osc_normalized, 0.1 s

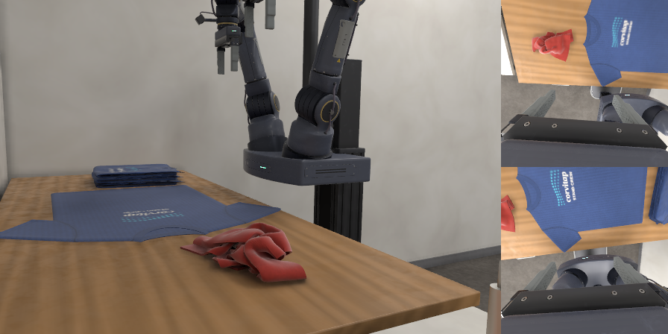R 305 56 1229, 0 0 -100, 0 -100 0, 110. L 339 372 1295, 0 0 -100, 0 -100 0, 110. Base. Camera 781 1359 1086, -39 -91 -12, -92 39 1

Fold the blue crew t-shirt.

[-0.003, -0.001, 0.001, 0.000, 0.000, 0.000, -1.00, -0.003, -0.001, 0.001, 0.000, 0.000, 0.000, -1.00, 0.096, 0.026, 0.029]
